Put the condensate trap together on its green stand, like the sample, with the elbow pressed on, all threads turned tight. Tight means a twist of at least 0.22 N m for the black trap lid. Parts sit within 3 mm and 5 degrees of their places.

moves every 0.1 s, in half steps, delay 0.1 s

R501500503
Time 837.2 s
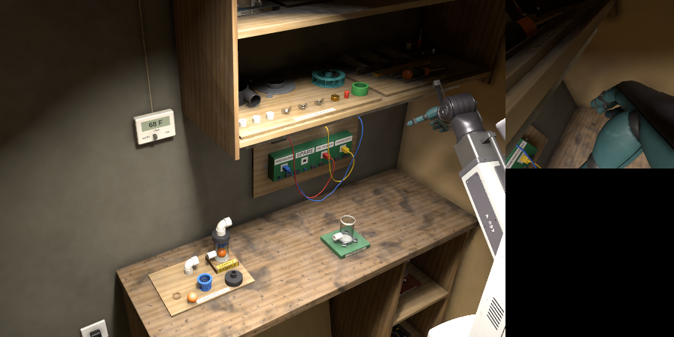C532 R638673608445563555579518558093t515490622i521603619m504605623r487605619l472601598e650652541

B499503500
R503500502 B497510500
B494520500
B491531500
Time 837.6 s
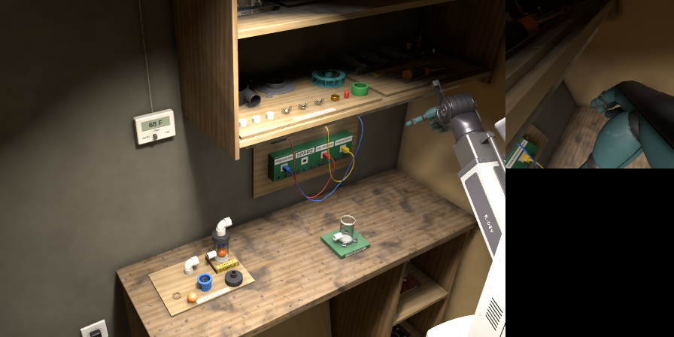C532 R637673607445563555579518558093t515490622i521603619m504605623r487605619l472601598e648652540

B488539499
B487545499
B485549499
B485551500
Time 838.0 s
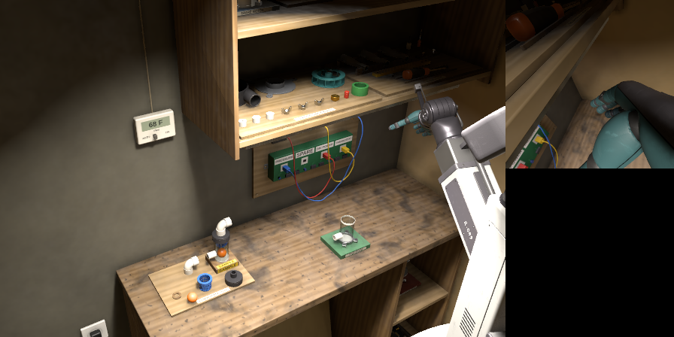C532 R620673599445563555579518558093t515490622i521603619m504605623r487605619l472601598e634652534

B485551499
B486548499
B487543499
B489536500
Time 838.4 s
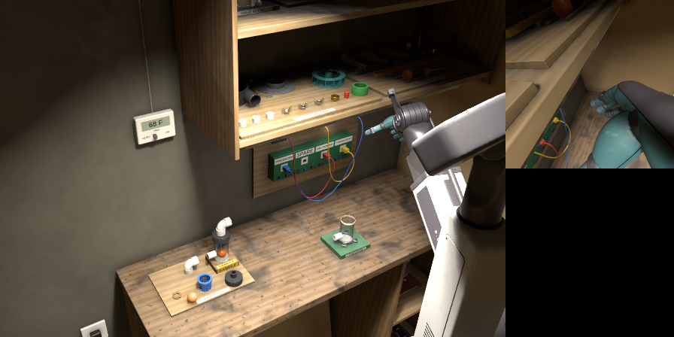C532 R600673591446563555580518558093t515490622i521603619m504605623r487605619l472601598e614652525

B492528500
B495517500
R504502505 B498507500
hold
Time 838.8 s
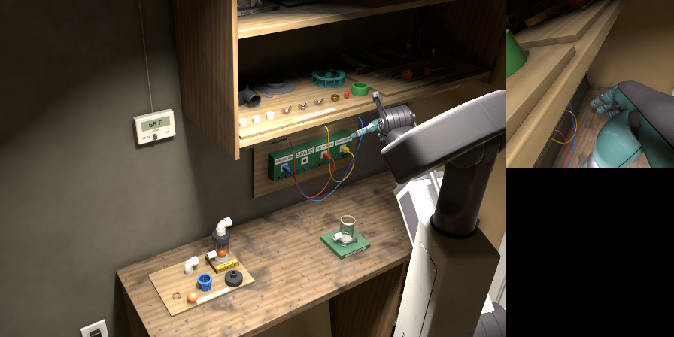C532 R591673587446563555580518558093t515490622i521603619m504605623r487605619l472601598e603652520

hold
hold
R499500502
R501502503
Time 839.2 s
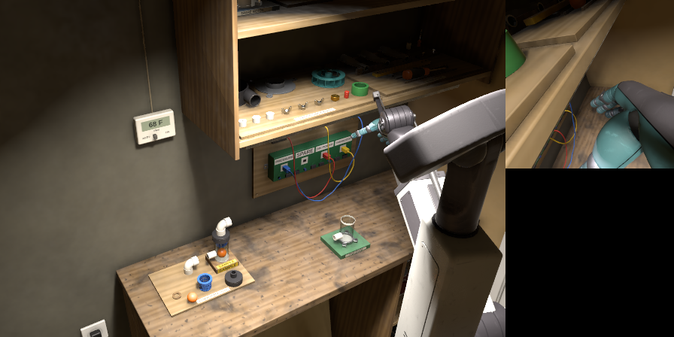C532 R591673587446563555579518558093t515490622i521603619m504605623r487605619l472601598e603652520

Re502500501
R503502502e501498498
Re502496497
Re501498498
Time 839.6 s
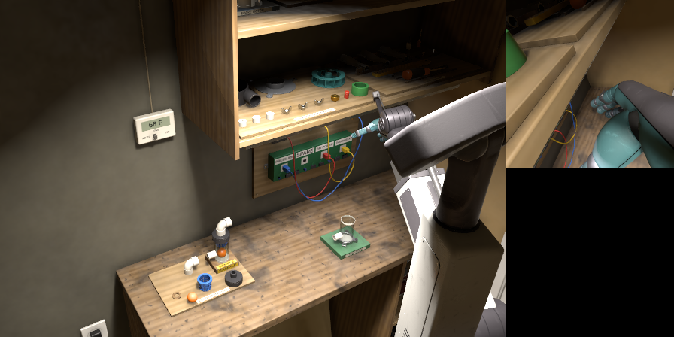C532 R591673587445563555579518558093t515490622i521603619m504605623r487605619l472601598e603652520

R501500503e499494497
R501498503e498494499
hold
hold
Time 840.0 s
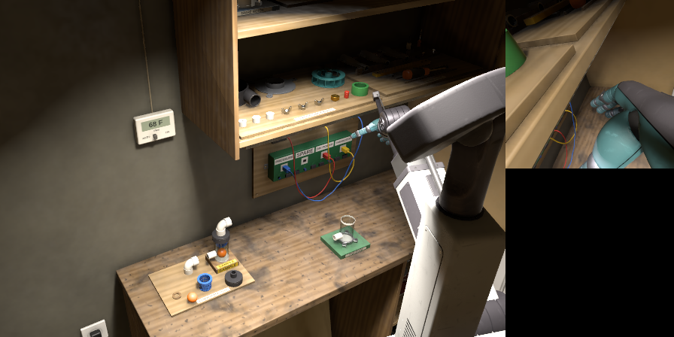C532 R591673587446563555579518558093t515490622i521603619m504605623r487605619l472602598e603651519

hold
hold
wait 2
Ri498500500m500490501r500496501
Ri497500500m500468497r500473503l501488505
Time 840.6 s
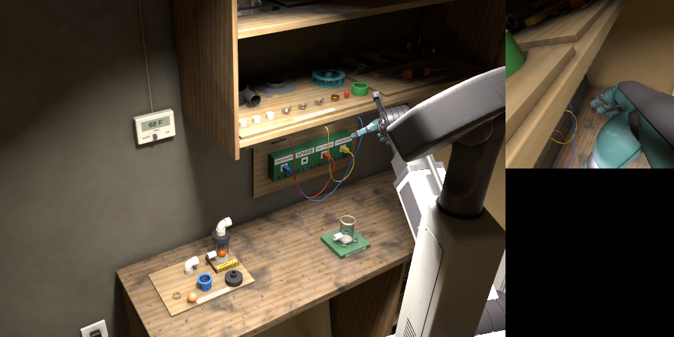C532 R591673587446563555580518558093t515490622i521603619m504605623r487605619l472602598e603651519

Ri495500500m501443480r501445491l504462505
Rm502446469r503437468l508440489
Rm501465472r504452457l509445471
Rr503478469l507466468
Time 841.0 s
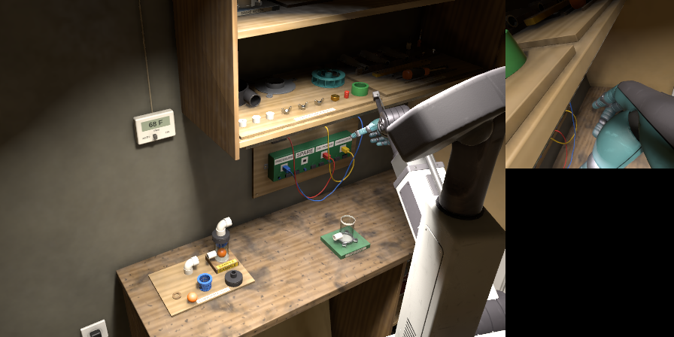C532 R591673587446563555580518558070t515490622i517603619m505546602r489544604l476554600e603651519

Rm501494492r501493484l504488478
Rm501496493r500499495
R497504501t500503500i499498501r500499496
R482514498t500506500i499495502l501500499
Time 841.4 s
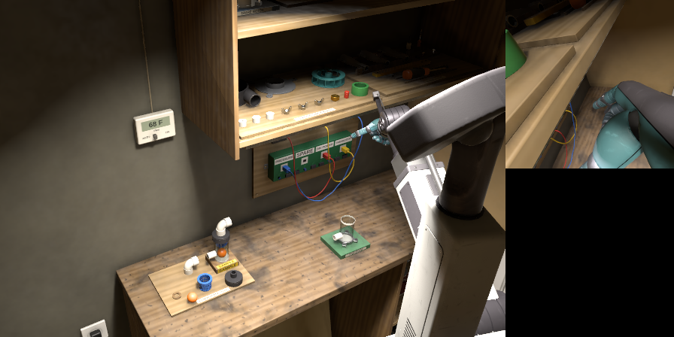C532 R591673587446563555580518558065t515490622i516603619m506537589r491532580l481533572e603651519

R463528494501498498500t500509500i499492502
R440544488t500511500i500490503
R424556480501498498500t500511500i500490502
R416560474502498497500t500512500i500492502
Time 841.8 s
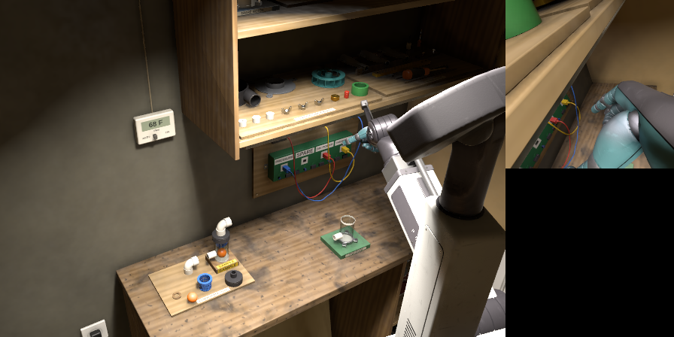C532 R581680584446563555579517559049t515501622i515594621m506536587r491531579l482532571e597656517

R414562473t500511500i500492501
R413560472499498497500t500508500i500492501
R411556471499496497500t500506500
R411554468502496497500t500504500i500493500
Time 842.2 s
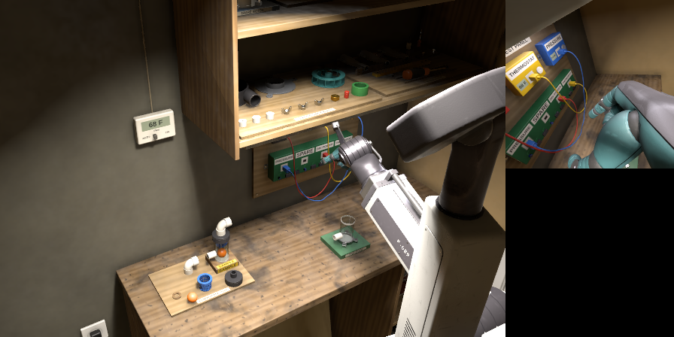C532 R563693578447564555579514560032t515512622i515584623m507536587r491531579l482532571e582667512

R410550465t500504500i500494500
R410546462501496498500t500502500i500491500m500500499r500500498l501500499
R409544459501496498500t500495500i500499500m499500500r500500499l501500500
R408540457501496498500t500497500i499500500
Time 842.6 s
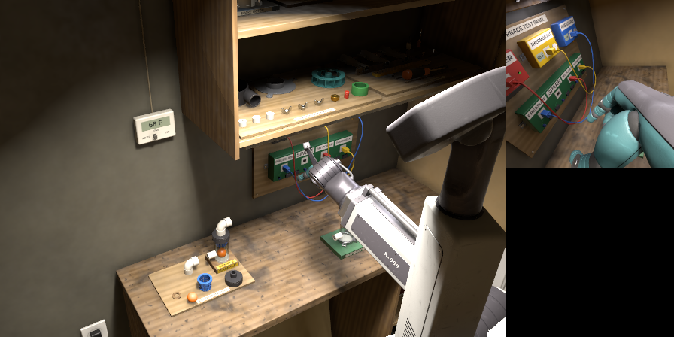C532 R543703570447564555578511562024t515517622i515576623m507536586r491531578l482532570e567676505

R407536455502496497500t500502500i500502500l500500501
R408534454
R409532449501498498500t501511498i501488499m501500499r500500498l500500499
R411532449501496498500t502527492i503472494m501498496r500499496l501499497
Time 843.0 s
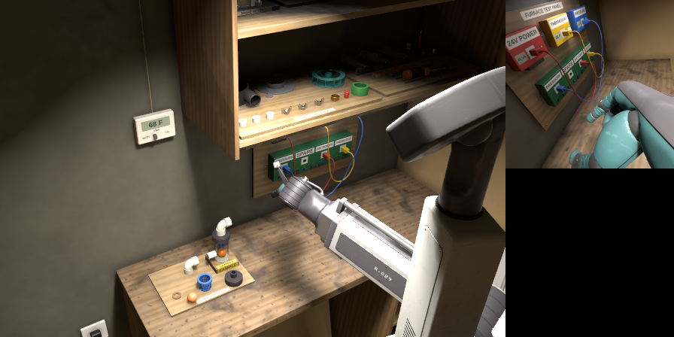C532 R523711559447564556577508563024t515517622i515577623m506536587r491531578l482532571e551683497

R413538447501496498500t499500500i499502500m501500500r500500499l501500500
R415542447503496499500m500500501r500500501
R418546446503496499500l500501502
R421552446t500493501
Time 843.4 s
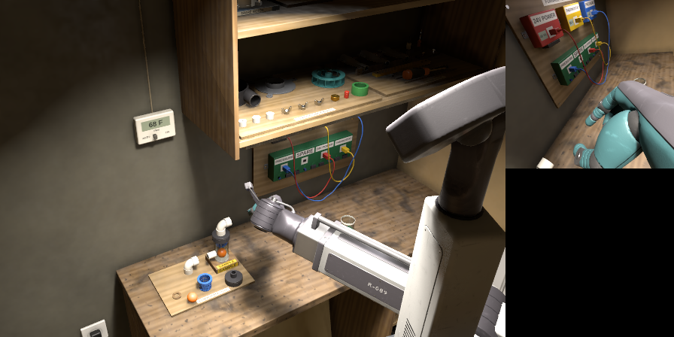C532 R505719548447563556576506565017t515522621i515573623m507536586r491531578l482532570e535690488

R424558445501498498500i500502500
R428562446501498498500
R433568449501496498500
R436572451501496498500
